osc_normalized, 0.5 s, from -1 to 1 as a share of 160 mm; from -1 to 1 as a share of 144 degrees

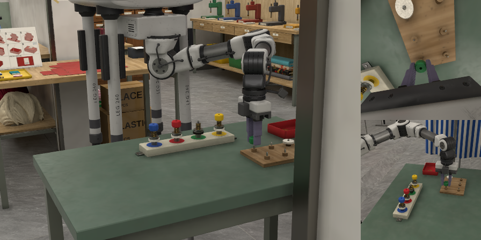R 782 9 50, 1 0 -100, 99 -14 1, 26. Base. Camera 1895 -846 500, -84 46 -27, 49 87 -3

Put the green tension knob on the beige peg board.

[0.001, 0.002, -0.076, 0.000, 0.000, 0.000, 0.72, 0.000, 0.000, 0.000]
